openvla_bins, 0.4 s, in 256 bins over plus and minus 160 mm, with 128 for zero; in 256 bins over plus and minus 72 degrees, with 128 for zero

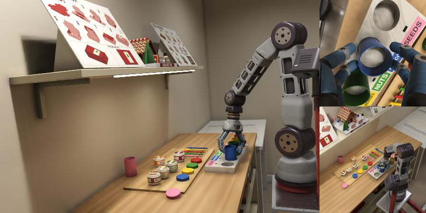R 345 212 1398, -8 100 -1, -99 -8 -8, 59, tips 18 -37 146, 18 38 147, -18 38 146, -18 -37 146. Base. Camera 467, -9 -99 -11

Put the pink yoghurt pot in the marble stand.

127 118 127 128 128 128 130 128 128 128 128 127 128 128 128 128 128 128 128 128 128 128
